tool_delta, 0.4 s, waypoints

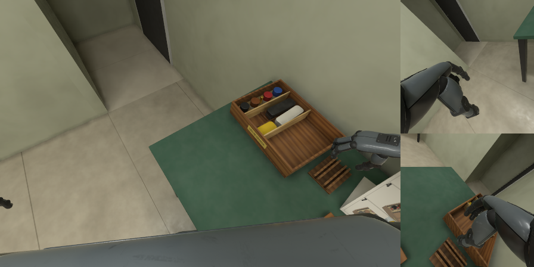R 436 518 229, 0 100 1, -77 0 63, 51, tips 17 12 124, 27 80 125, 6 80 125, -13 40 66. L -524 535 62, -1 100 0, 17 0 -98, 46, tips 16 -4 123, 27 -88 125, 6 -44 75, -13 -40 66. Base. Head -6 58. Camera 744, 0 85 53, 100 0 0

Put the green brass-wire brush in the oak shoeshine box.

R500499500500500500499t500500500i500500500m500500500r500500500 L501499500500500500499t500500500i500500500m500500500r500500499 B500500424 E501500
